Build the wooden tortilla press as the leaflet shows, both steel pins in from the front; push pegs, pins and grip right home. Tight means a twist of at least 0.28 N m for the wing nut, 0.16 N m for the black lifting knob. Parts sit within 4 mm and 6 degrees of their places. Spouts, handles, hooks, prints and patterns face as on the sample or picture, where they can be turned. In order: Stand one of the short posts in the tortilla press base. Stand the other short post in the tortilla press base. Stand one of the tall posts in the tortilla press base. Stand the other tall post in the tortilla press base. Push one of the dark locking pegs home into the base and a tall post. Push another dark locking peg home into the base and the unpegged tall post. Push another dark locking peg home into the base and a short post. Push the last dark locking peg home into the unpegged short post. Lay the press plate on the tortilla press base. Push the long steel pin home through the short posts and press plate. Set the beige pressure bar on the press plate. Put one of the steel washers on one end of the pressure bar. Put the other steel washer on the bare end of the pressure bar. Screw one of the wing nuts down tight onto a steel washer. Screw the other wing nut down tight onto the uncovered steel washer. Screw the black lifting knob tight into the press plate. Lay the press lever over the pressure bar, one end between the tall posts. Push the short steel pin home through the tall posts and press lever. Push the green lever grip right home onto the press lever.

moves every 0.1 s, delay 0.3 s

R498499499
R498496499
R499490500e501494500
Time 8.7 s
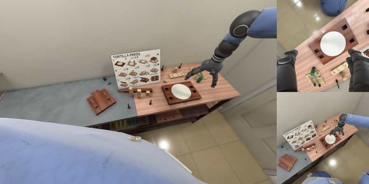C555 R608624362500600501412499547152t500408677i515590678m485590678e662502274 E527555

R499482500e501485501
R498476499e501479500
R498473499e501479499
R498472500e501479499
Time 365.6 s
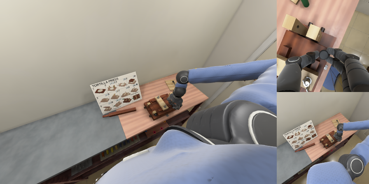C549 R577681368514597519569504428019t500479677i515521677m485520678e662555332 E470549

R500500502492519509500
R500500502493514506500t500504499i500495499m500498499
R500500501496511503500t500501500i500498500m500499500
R499499500499509501500t500499500i500501500m500501500
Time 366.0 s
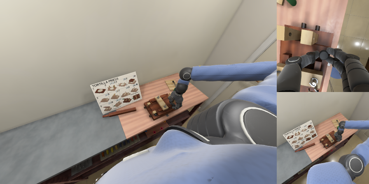C549 R578681368505600507548503413019t500479677i515520677m485520678e666555326 E470549

R499498499500507501500t500497500i500502500m500502500
R499496499500504501500t500497500i500502500
R499493499500503500500
R499491498501504500500m500501499
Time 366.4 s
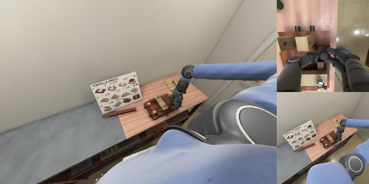C549 R578680369500600500532500405021t500478677i515521677m485522678e667555325 E470549

R499493498
hold
R500498499t500499500
Ri500500501m500500501
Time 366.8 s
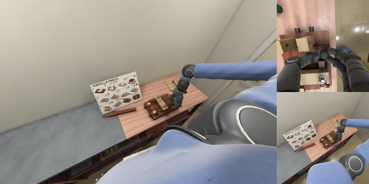C549 R578678369500600500526500403025t500475677i515523677m485523678e667555323 E470549

hold
Ri500501501
R499498499500490499500i500500501
R499498499499473499500
R498498498499460500500i500499500
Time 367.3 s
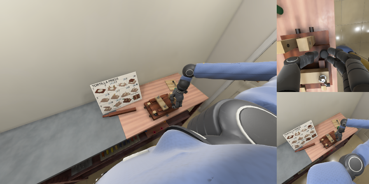C549 R578678369500600500525501403027t500475677i515524678m485524678e668555323 E470549

R498498497500455500500
R499498497500453500500
R499498498500453500500
R499498498500453501500
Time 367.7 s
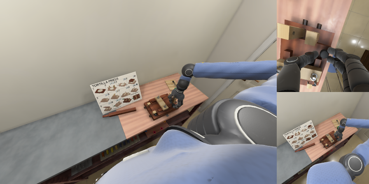C549 R578678369500600500565499424027t500474677i515524679m485524678e667554324 E470549

R499498497500453501500e501502495
R499499497500456500500t500505500i500494500m500494500
R499499498500468500500t500511500
R500499498500484500500t500505500i500494500m500499500
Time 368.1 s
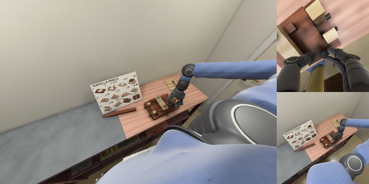C549 R577677368500600500598500478027t500474677i515524678m485524678e667554324 E470549

R499498499500510500500t500502500i500499500
R499499500500533500500t500503498i500496498m500495498
R499499500500543500500t500506497i500494497m500492497
R500499499500546500500t500509496i500492497m500489497e501502496
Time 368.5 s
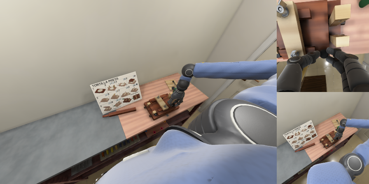C549 R577677368501600500597499523018t500480677i515520679m485521679e667553324 E470549

R499498499501546499500t500508497
R499498499501547499500
R499498499500547500500m500491497
R499498499500547500500e502502495
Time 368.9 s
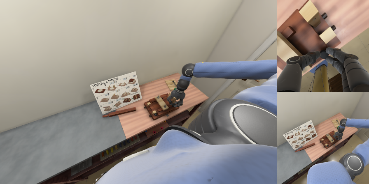C549 R577677368500600499595500468016t500481676i515518678m485521678e667553324 E470549

R499498499500539500500t500504499i500497499m500496499
R499498499500526500500t500501500i500501500m500500501
R498498498500504500500t500498500i500501500m500501500
R497498498500478500500t500497500i500503500m500503500
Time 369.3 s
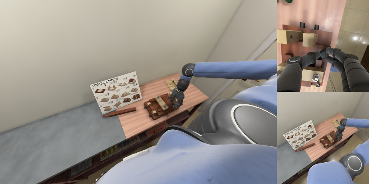C549 R578677369500600500543499410015t500481676i515518678m485520678e667554324 E470549

R497498498500461500500t500496500i500503500m500504500
R498498498500455500500m500503500
R499499497500453501500i500501499
R499499497500454501500i500500499m500500499e502502494
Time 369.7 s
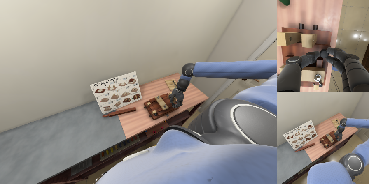C549 R578677369500600499544499410020t500479677i515521678m485522679e667553324 E470549

R499499497500454500500
R499498498500454500500t500499500m500499500
R500498498500456501500t500504500i500497500m500496500
R500499498500467501500t500505500i500490500m500489500
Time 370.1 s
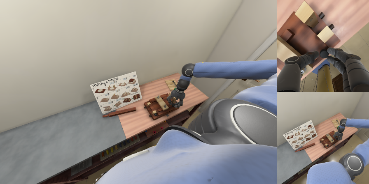C549 R577677368500600500595499468025t500476677i515523678m485524678e667553324 E470549

R500499498500482500500t500505500m500495500
R499498499500508500500t500502500i500501500m500500499
R498499500500531500500t500504499i500500499m500498499e501503497
R498499500500542499500t500507497i500497498m500494498
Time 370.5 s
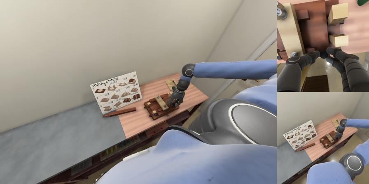C549 R577677368500600500597500524018t500479677i515519678m485520679e667553324 E470549

R499498500501545499500t500509496i500493497m500491497
R500498499501547500500
R500498499500547500500i500492498m500490497
R500498499500548500500i500493498
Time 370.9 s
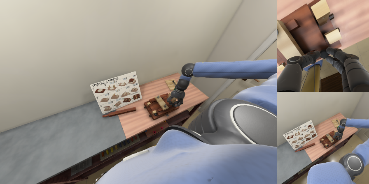C549 R577677369501600499598499478017t500481676i515520678m485521679e667553325 E470549

R499498499501547499500e501502496
R499498499501540499500t500504499i500496499m500495499
R499498499500530500500t500501500i500500499m500500499
R498498499500508500500t500499500i500502500m500502500
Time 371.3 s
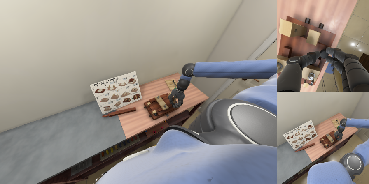C549 R578677369500600500559500419016t500481676i515519678m485520678e667553324 E470549

R497498498500481500500t500498500i500503500m500503500
R497498498500462500500t500497500i500503500m500503500
R498498497500454501500
R499498498500453501500m500501500e501503494
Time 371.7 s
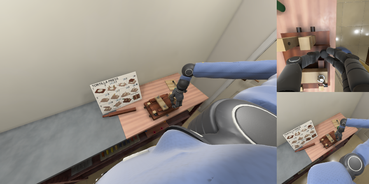C549 R578677369501600500536500407019t500480676i515521678m485522678e667554324 E470549

R499499498500454500500
R499499498500454500500t500498500
R500499497500454500500
R500498497500456501500t500504500i500497500m500496500
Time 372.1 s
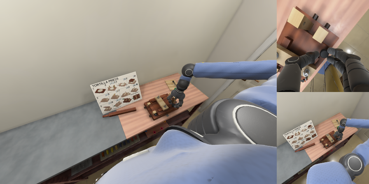C549 R577677369500600500587500451024t500478677i515523678m485524678e667554324 E470549

R500498497500466500500i500490500m500489500
R499498498500480500500t500505500i500495500m500494500
R499498499500505500500t500501500i500499500m500499500
R499499500500530500500t500504498i500498498m500497498e501503496
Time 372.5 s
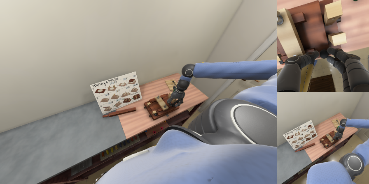C549 R577677368500600500599500516021t500478677i515522678m485522678e667554324 E470549

R499499500500542500500t500507497i500496498m500494497
R499498500500545500500t500509497i500494498m500492497
R499499499500546499500m500491497
R499498499501546499500i500494498m500491497
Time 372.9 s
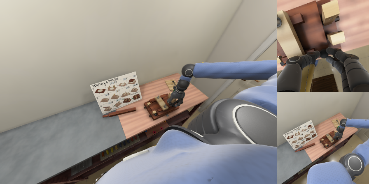C549 R577678368500600500600500497017t500481676i515520678m485521679e667554324 E470549

R499498499501547499500e502503496
R500498499500547500500
R500498499500541500500t500504499i500496499m500494499
R499498498500529500500t500501500i500499500m500499500
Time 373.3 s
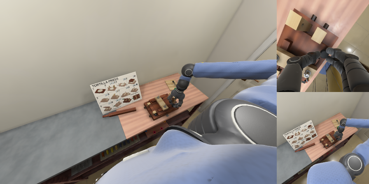C549 R577678369501600500573499432015t500482676i515519678m485521678e667554325 E470549

R498498498500516500500t500499500i500501500m500501500
Rt500498500i500503500m500503500
R498499498500501500500t500496500i500504500m500504500
hold
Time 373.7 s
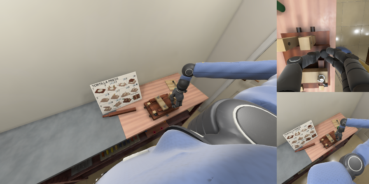C549 R578677369500600500531500405016t500481677i515519678m485521679e667554324 E470549

Ri500502500m500501500
R499498499500493500500i500502500
R500498498501476500500i500501500
R500498498501462500500
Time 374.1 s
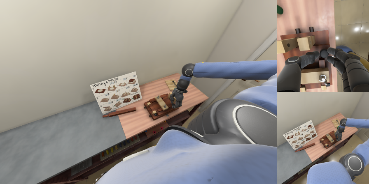C549 R578677369500600500525499403024t500477677i515524678m485525679e667554324 E470549

R499499497500456500500t500499500i500499500
R498499497500453500500t500498500m500499499e501503496
R498498498500453501500
R499498498500454501500
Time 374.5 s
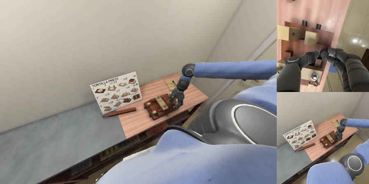C549 R578677369500600500562500422025t500477677i515525678m485525679e667554324 E470549

R500499497500454500500
R500499497500455500500t500503500i500497500m500498500
R499498498500464500500t500505500i500495500m500490500
R499498498500478500500t500505500i500495500m500494500
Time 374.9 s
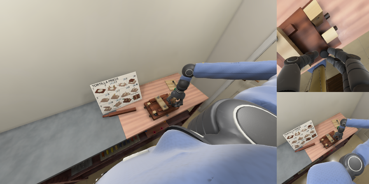C549 R577677368500600500598500482026t500475677i515524678m485524678e667554324 E470549

R499499499500502500500t500505500i500494500m500500499
R499499500500528500500t500502500i500499499m500502499e502503496
R499499500500541500500t500503499i500497499m500495499
R499499499500545500500t500506497i500495498m500490498
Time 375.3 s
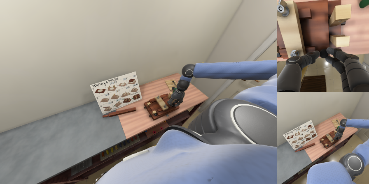C549 R577677368500600500597500526018t500480677i515520679m485520679e667554324 E470549

R500498499500546500500t500508496i500493497m500488497
R500498499501547499500
R499498499500548499500i500494498e502502497
R499498499500547500500m500491497
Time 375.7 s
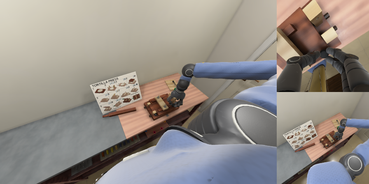C549 R577677368500600500594500465016t500481676i515519678m485520678e667554324 E470549

R499498499501542500500t500505498i500497499m500494498
R499498499501530500500t500501500i500499500m500499500
R498498499500512500500t500499500i500501500m500501500
R498498498500486500500t500498500i500502500m500502500
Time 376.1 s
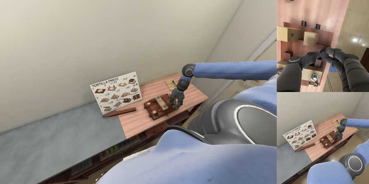C549 R578678369500600500548500412015t500481676i515519678m485519678e667554324 E470549

R498498498500465500500t500496500i500503500m500503500
R498498498500455500500t500497500
R498498498500452500500i500501499e501502497
R499499498500453500500
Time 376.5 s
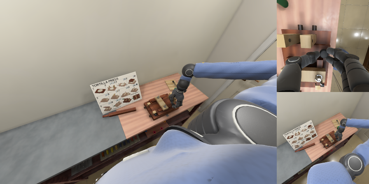C549 R578678369500600500546500411020t500479676i515521678m485521678e667554324 E470549

R499499498500454500500
R500499497500455500500
R499498498500455501500t500501500i500500501m500497499
R499498497500463501500t500504500i500492500m500494499
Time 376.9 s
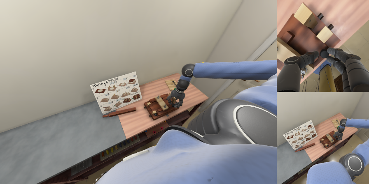C549 R577677368500600500593500464024t500476676i515523677m485523679e667554324 E470549

R500498498500475500500i500491500e501502496
R500498499500500500500t500504500i500499500m500501500
R498499500500526500500t500501500i500502500m500502500
R498499500500540500500t500502499i500497499m500496499
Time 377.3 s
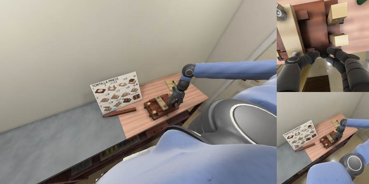C549 R577677368500600500597500524019t500479676i515520678m485521678e667553324 E470549

R499498500500545500500t500505498i500493498m500492498
R500498499500547499500t500508497i500491497m500490497e502503496
R500498499500547499500
R499498499501548500500
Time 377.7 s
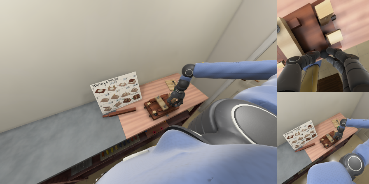C549 R577678368500600500599500484018t500481676i515519678m485522678e667554324 E470549

R499498499501547500500
R499498499500544500500t500505498i500495498m500495498
R499498498500531500500t500501500i500499500m500498500
R498498498500514500500t500499500i500501500m500501500
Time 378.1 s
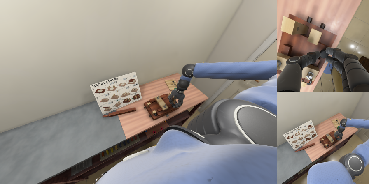C549 R577678369500600500570500429015t500481676i515518678m485520678e667554323 E470549

R497498498500489500500t500498500i500503500m500503500
R497498498500467500500t500497500i500504500m500504500e500503498
R498498498500456500500
R498498498500453500500m500501500
